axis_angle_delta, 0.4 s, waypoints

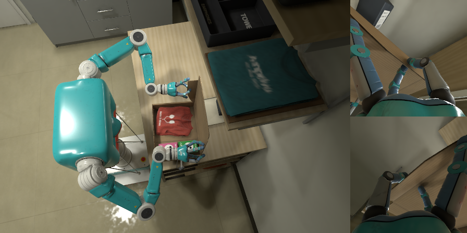R 555 -252 228, 99 -15 0, 15 99 0, 38, tips 0 -11 121, 97 0 107, 0 41 123, -98 0 106. L 569 116 228, 99 -15 0, 15 99 0, 0, tips 0 4 121, 98 0 106, 0 -6 119, -98 0 106. Base. Camera 376 -457 1226, 7 39 -92, 98 -19 0

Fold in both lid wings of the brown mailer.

right position: -0.8 0.4 0.1; rotation: -0.04 -0.02 -1.00 13.6; gripper: 2.7; thumb: 0.0 -0.1 0.4; index: 0.1 0.0 -0.1; middle: 0.0 -0.2 0.0; ring: 0.0 0.0 -0.1
left position: -0.1 0.0 0.0; thumb: 0.0 -2.0 -1.7; index: 0.0 0.0 0.0; middle: 0.0 1.4 -0.8; ring: 0.0 0.0 0.0
base: 0.0 0.0 0.0
